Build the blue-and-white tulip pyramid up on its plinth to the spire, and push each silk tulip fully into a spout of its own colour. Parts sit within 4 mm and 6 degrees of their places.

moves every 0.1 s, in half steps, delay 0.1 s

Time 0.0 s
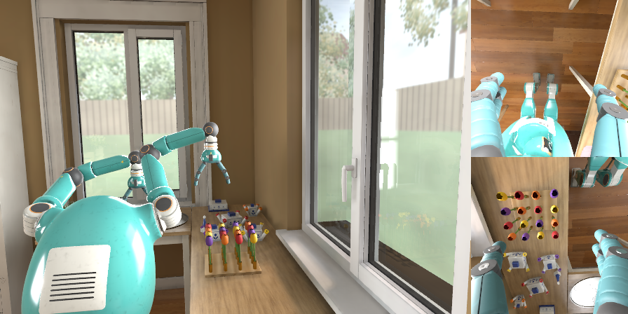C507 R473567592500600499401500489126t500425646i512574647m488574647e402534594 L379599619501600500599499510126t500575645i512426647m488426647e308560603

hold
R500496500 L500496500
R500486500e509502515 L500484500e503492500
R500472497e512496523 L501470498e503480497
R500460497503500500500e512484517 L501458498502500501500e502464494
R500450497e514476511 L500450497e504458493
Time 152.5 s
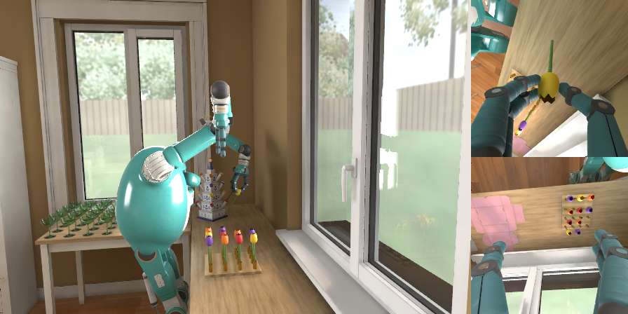C507 R486529543500600500490500600126t500425646i512574647m488574647e482506609 L504596681480596482577526558023t500521645i512480646m488481646e468517742

L507480630523458507500t500484494i500514495
L507480630524458504500
L507478630524458501500
L507480630523456500500
L507480630523456500500e463488524
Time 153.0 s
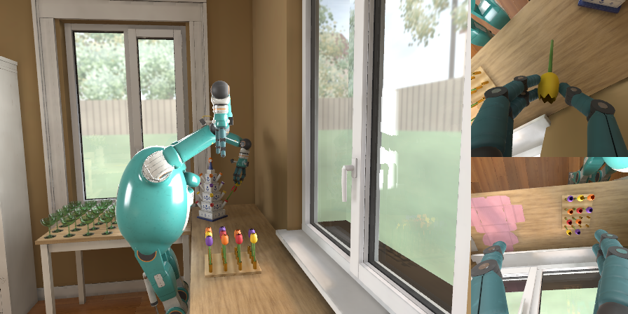C507 R486529543499600500490500600126t500425646i512574647m488574647e482506609 L506590718481598495546513588023t500521645i512480646m488481646e454513754

L507482630523456500500
L507482630522456498500
L505482631523454497500
L504484630525454496500
L504486630525452493500
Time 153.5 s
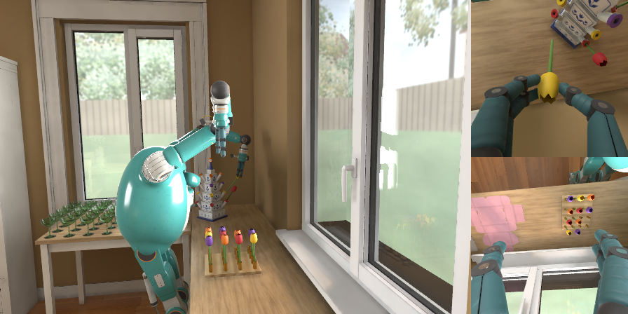C507 R486529543500600500490500600126t500425646i512574647m488574647e482506609 L507585755482598508504493600023t500521645i512480646m488481646e446513761

L501488630524450491500e492502506
L500492618524452491500
L499496601524456488500
L495506571518466491500
L492508542512476493500t500487495i500513495m500509497e490514513
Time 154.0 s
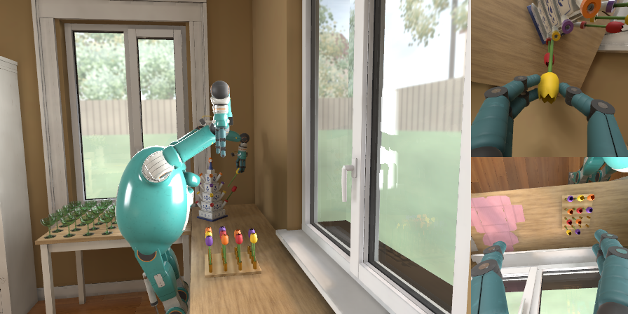C507 R486529543499600500490500600126t500425646i512574647m488574647e482506609 L507583787484596521460474588023t500521645i512480646m488481646e444514763

L495506517507488497500t500489496i500511496m500507498e493512511
L498502504
L502498499
hold
hold
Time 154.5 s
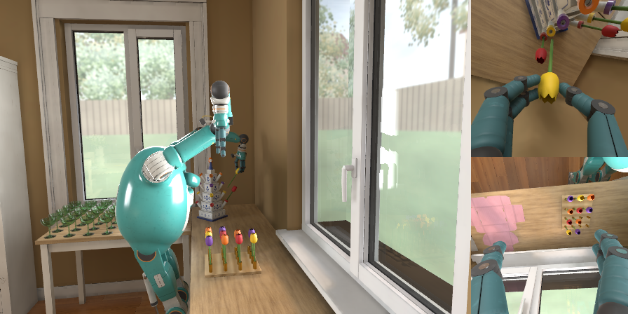C507 R486529543500600500490500600126t500425646i512574647m488574647e482506609 L506584790484596524453471583024t500521645i512480646m488481646e442516765

hold
L490516500496498501500
L480530501493496503500
L478530502494496502500
L483524501
L483522498
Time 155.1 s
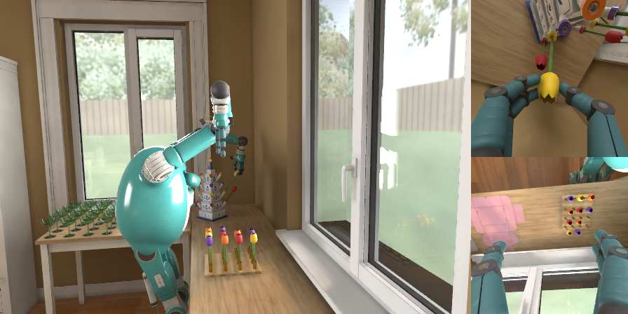C507 R486529543499600500490500600126t500425646i512574647m488574647e482506609 L503588790482596520452474583024t500521645i512480646m488481646e441518766

L483524498
L482528499
L474536500t500488496i500512496m500508498
L472540500t500486495i500514495m500509497
L473538501t500485495i500515495m500510497
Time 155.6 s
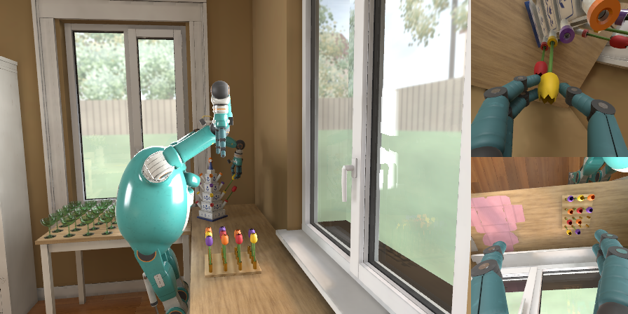C507 R486529543499600500490500600126t500425646i512574647m488574647e482506609 L499595790483596520451474583024t500521645i512480646m488481646e437519769

L481524502
L490512500
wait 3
L494506502t500488496i500511496m500508497
L496506501t500496499i500504499m500503499
L497504502t500501500i500499500m500499500
Lt500502500i500498500m500498500
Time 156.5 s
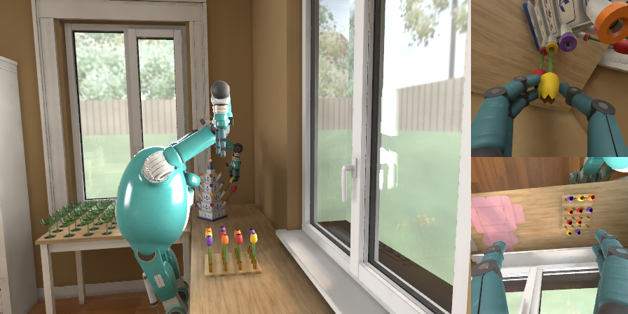C507 R486529543499600500490500600126t500425646i512574647m488574647e482506609 L495600789483596520451474583025t500522645i512479646m488481646e434520770

L498500501t500503500i500497500m500497500
L500488497t500504500i500496500m500496500
L504474492t500509500i500490500m500489500
L506458485498502501500i500493500m500491500
L508448475497506502500
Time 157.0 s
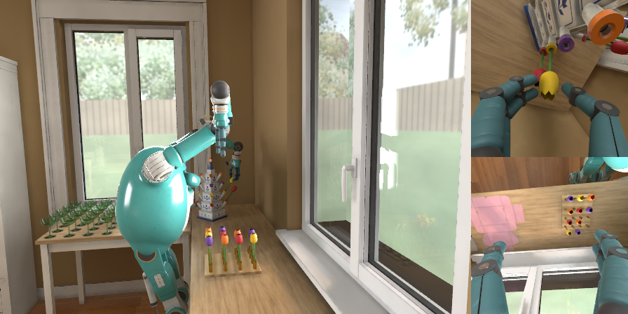C507 R486529543500600500490500600126t500425646i512574647m488574647e482506609 L496596788482596520452474584038t500528645i512472646m488474646e434520770

L507456451489524506500t500502500
L503472423483544511500e504480489
L498484399477554513500
L498488382476556512500
L497498374476554512500
